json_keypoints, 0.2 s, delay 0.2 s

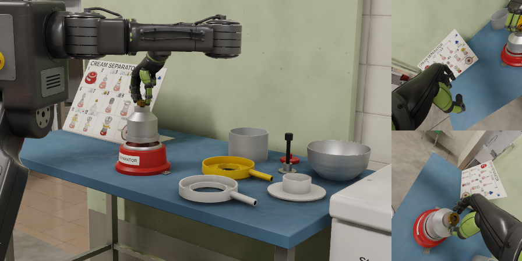R 451 -194 213, 0 0 -100, 64 77 -1, 40, tips 15 19 125, 24 74 125, 6 74 126, -10 40 62, -22 40 56. L 494 143 314, -1 0 -100, -87 49 1, 25, tips 16 -19 106, 17 -74 107, 7 -43 74, -10 -40 66, -21 -40 59. Base. Camera -1216 -840 524, 94 27 -22, 28 -96 1
{"right": {"points": [451.6, -193.2, 333.2, 432.0, -216.8, 213.3, 470.2, -170.6, 213.0], "thumb": [14.6, 19.2, 124.6], "index": [24.0, 74.3, 125.2], "middle": [6.5, 74.1, 125.5], "ring": [-9.9, 40.1, 62.1], "little": [-21.7, 39.7, 56.2]}, "left": {"points": [495.8, 143.6, 434.4, 474.7, 154.1, 314.6, 513.7, 132.0, 314.2], "thumb": [16.5, -18.8, 106.2], "index": [16.7, -74.4, 107.3], "middle": [6.7, -43.1, 73.8], "ring": [-9.7, -40.2, 66.3], "little": [-21.2, -39.5, 59.4]}, "base": [0.0, 0.0, 0.000]}

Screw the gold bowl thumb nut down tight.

{"right": {"points": [451.7, -193.1, 333.1, 452.9, -222.8, 213.0, 450.3, -163.1, 213.1], "thumb": [14.2, 19.0, 124.1], "index": [24.0, 73.6, 125.4], "middle": [6.5, 73.8, 125.6], "ring": [-9.9, 40.3, 64.5], "little": [-21.7, 39.5, 59.1]}, "left": {"points": [495.5, 143.3, 434.4, 474.2, 153.8, 314.7, 513.6, 131.6, 314.2], "middle": [6.7, -43.1, 73.9], "little": [-21.1, -39.5, 59.5]}, "base": [0.1, 0.0, -0.001]}
